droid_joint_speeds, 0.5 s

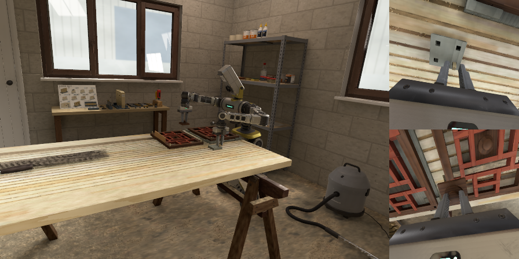R joints 98 8 -84 58 -87 101 -39, 540 -40 876, 0 0 -100, 100 0 0, 24. L joints 85 63 -82 95 -92 94 -59, 458 349 787, 0 1 -100, -100 0 0, 23. Torso joints 232. Base. Camera 1471 1655 1312, -50 -83 -25, -86 51 6

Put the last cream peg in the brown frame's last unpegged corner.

[0.00, 0.02, 0.00, 0.08, 0.01, 0.00, 0.05, 1.00, 0.02, 0.00, 0.01, 0.00, 0.01, 0.03, 0.00, 1.00, 0.000, 0.000, 0.000, 0.000]
